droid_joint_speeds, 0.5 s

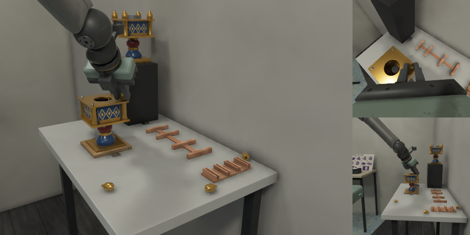R joints 12 16 17 120 60 24 -93, 556 125 157, 46 46 -76, 70 -71 0, 16. Torso joints 498. Base. Camera 230 -583 357, 55 77 -32, 82 -57 1

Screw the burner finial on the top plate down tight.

[-0.03, 0.00, -0.02, -0.01, -0.06, 0.00, 0.06, 0.71, 0.000, 0.000, 0.000, 0.000]
